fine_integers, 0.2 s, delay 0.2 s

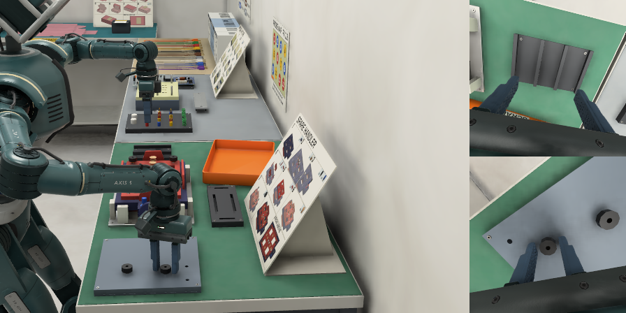R 407 -399 17, 0 -1 -100, -94 33 0, 34. L 349 386 138, 1 0 -100, 2 100 0, 86. Base. Camera 427 -1732 763, 9 94 -34, 100 -9 2
40746,-39861,1705,18097,-25623,99,3392,34886,38574,13842,294,31267,-16,8553,0,0,0

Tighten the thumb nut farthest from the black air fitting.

40746,-39861,1705,18099,-25625,99,0,34886,38578,13839,293,31267,-17,8553,-8,-10,0
